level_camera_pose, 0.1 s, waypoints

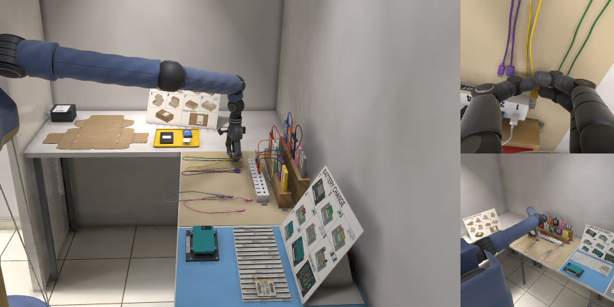R 44 968 2077, 0 100 3, -28 -3 96, 0, tips 0 -13 158, 15 3 159, -15 12 160. Base. Camera 1012, 1 42 91, 100 -3 0
R511742769500600503472497596000t500500500i500500500m500500500 B500500500

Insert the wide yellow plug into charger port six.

R511739769500600503449497586000t500505497i500496498m500495498
